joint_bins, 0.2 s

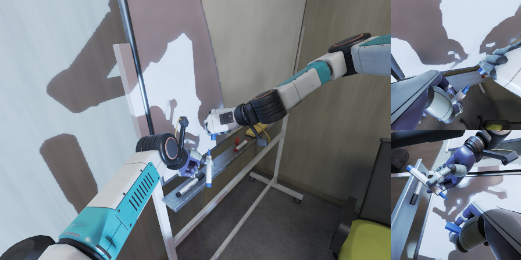R joints 83 60 -107 131 5 -59 35, 502 -180 1110, 63 -38 -68, 60 79 11, 0, tips 15 39 121, 16 59 121, 7 33 70, -8 29 64, -17 31 56. L joints 55 31 -71 100 75 -53 77, 448 -91 1059, -48 -71 -51, -83 19 52, 0, tips 16 -38 121, 16 -63 122, 7 -32 70, -8 -29 64, -17 -31 57. Torso joints 570. Camera 149 247 1419, 63 -62 -47, -72 -69 -7

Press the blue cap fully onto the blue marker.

140 123 135 130 164 127 132 2 128 128 128 128 128 128 128 128 128 128 128 128 128 128 128 127 128 128 127 128 129 127 0 128 128 128 128 128 128 128 128 128 128 128 128 128 128 128 130
